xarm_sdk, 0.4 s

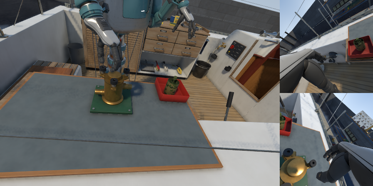R 396 -397 239, 0 -1 -100, 100 3 0, 48, tips 15 16 124, 24 78 125, 6 78 125. L 369 179 285, 0 0 -100, -100 0 0, 96, tips 15 12 123, 21 -106 124, 4 -106 125. Base. Camera 721 -654 464, -43 65 -63, 73 66 19
right.set_servo_cartesian([396.2, -396.9, 239.0, 179.8, 0.4, 91.6])
right.set_gripper_position(421)
right.move_thumb(14.8, 15.7, 124.3)
right.move_index(23.8, 78.3, 125.5)
right.move_middle(6.4, 78.2, 125.1)
left.set_servo_cartesian([369.0, 179.1, 284.6, 180.0, 0.0, -90.0])
left.set_gripper_position(850)
left.move_thumb(15.1, 12.0, 123.1)
left.move_index(21.2, -105.7, 124.2)
left.move_middle(4.1, -106.2, 125.3)
base.move(0.0, 0.0, 0.0)

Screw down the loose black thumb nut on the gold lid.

right.set_servo_cartesian([349.8, -444.5, 259.4, 180.1, 0.6, 87.2])
right.set_gripper_position(528)
right.move_thumb(14.8, 9.2, 124.2)
right.move_index(23.8, 84.2, 125.4)
right.move_middle(6.4, 84.0, 124.9)
left.set_servo_cartesian([368.6, 179.0, 284.7, 180.0, 0.0, -90.0])
base.move(-0.1, 0.0, 0.0)
